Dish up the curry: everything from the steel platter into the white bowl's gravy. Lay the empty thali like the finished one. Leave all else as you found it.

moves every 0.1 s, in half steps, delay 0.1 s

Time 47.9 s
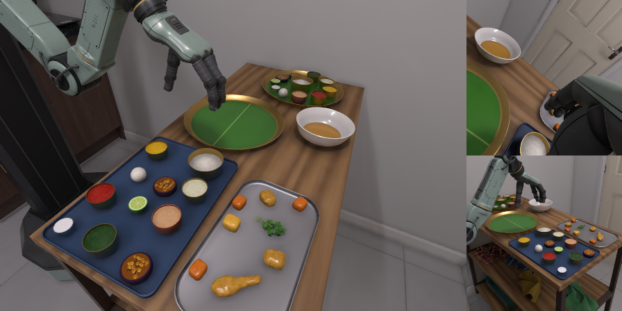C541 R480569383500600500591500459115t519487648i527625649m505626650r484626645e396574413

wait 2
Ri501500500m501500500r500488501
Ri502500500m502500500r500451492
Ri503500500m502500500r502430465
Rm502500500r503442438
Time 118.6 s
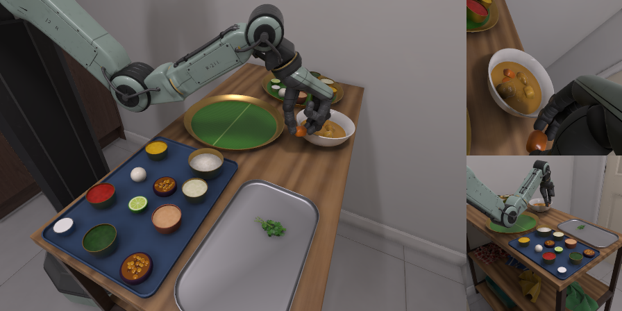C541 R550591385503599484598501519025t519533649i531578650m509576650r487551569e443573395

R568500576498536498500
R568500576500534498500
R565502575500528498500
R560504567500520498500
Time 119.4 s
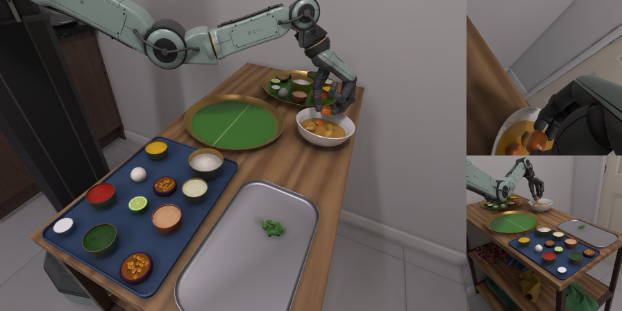C541 R574592412497599483599500485025t519533649i531578650m509576650r487551569e461553415

hold
hold
hold
R500512498
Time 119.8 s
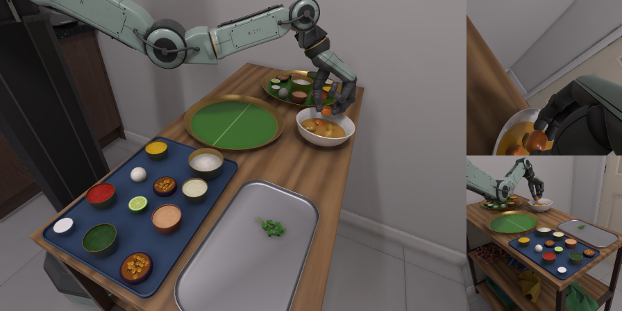C541 R574593412498599483599500485025t519533649i531578650m509576650r487551569e461553415

R500522498
R500528498
R500528498
R500524498
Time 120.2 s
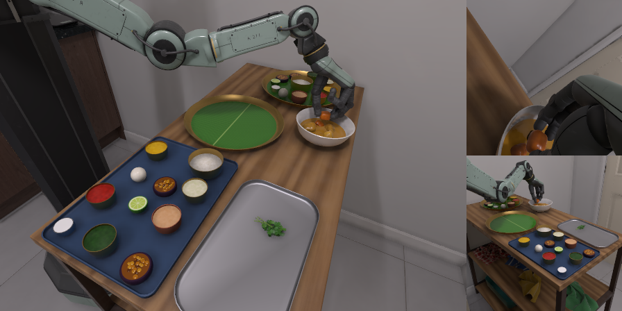C541 R574597412498599483599500485025t519533649i531578650m509576650r487551569e460554415

R500518500
R500510500
hold
hold
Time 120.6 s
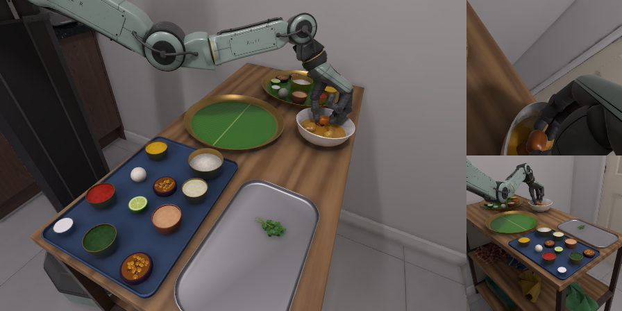C541 R574600412498599483599500485025t519533649i531578650m509576650r487551569e460554415

Ri500496499m499498499
Rt501504500i500498500m500499500
Rt500499500i499500500m501500500
Ri499500500m501501500
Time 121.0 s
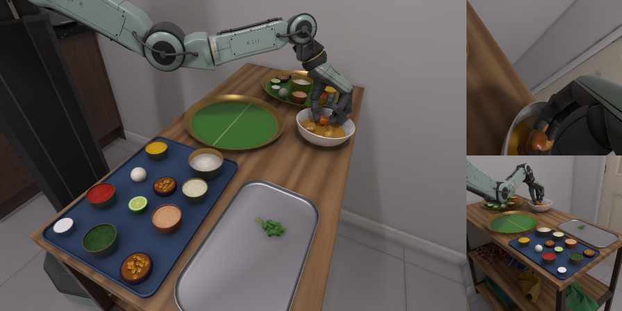C541 R574601412498599483599500485025t519533649i531578651m508576650r487551569e460554415

Ri500501500m500501500
Rt500499500m500501500
Rt500499500i500502500m500502500
Rt501495500i500506500m500506500r500500501
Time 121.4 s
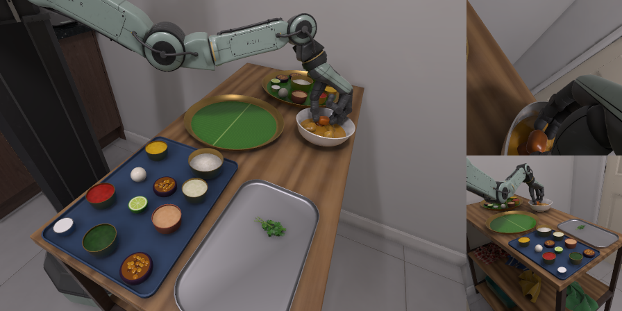C541 R574601412498599483599500485029t518531649i531580651m509578650r487551569e460555415

Rt501492499i500508499m499510499r500498505
Rt501494500m499508500r500499506
Rt500498500r500499507
Rr500499505
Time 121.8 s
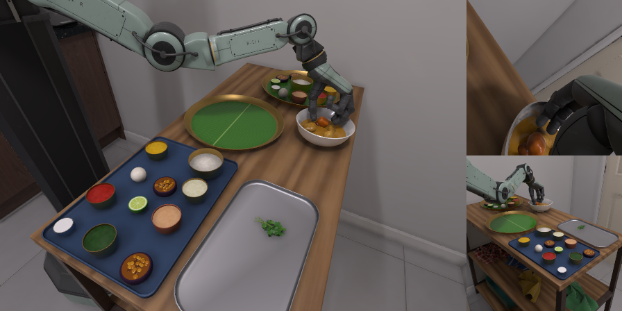C541 R574601412498599483599500485045t519524649i531587650m508587650r487549574e460555415

Rr500499504
hold
hold
R498490496
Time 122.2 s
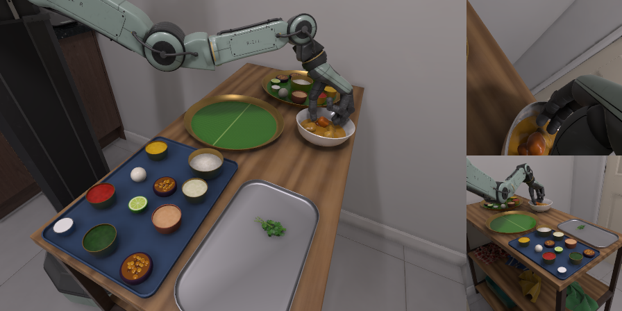C541 R574601412498599483599500485044t519524649i531588650m508588650r487548579e460555415

R495472491
R482464468500498500500
R469468441500496502500
R458478418502490502500
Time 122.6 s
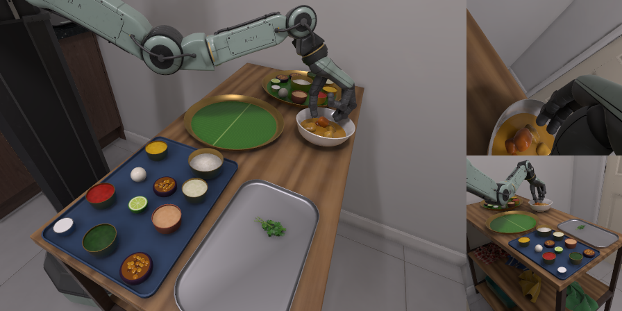C541 R571595407498599483599500486044t519524649i531588650m508588650r487548579e459556413

R453486407504478502500
R448494404504472503500
R448498404504468503500
R450500403506468503500
